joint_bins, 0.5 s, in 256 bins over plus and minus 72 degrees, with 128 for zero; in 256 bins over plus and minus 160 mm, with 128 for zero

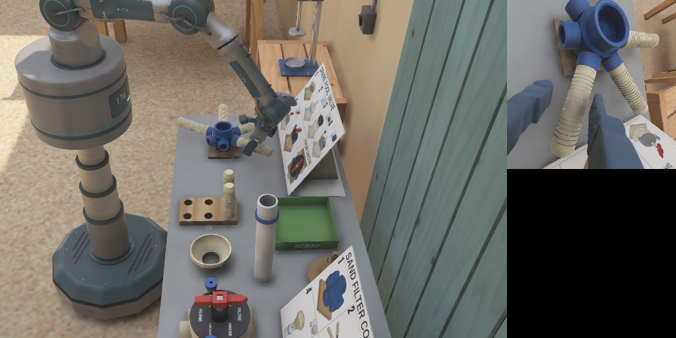R joints 5 77 65 28 65 -16, 613 59 94, -34 46 -82, 21 89 41, 52. Torso joints 398. Base. Camera 899 -1351 1192, -15 74 -65, 97 22 3

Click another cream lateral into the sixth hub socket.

129 108 165 125 80 132 148 128 128 128 128
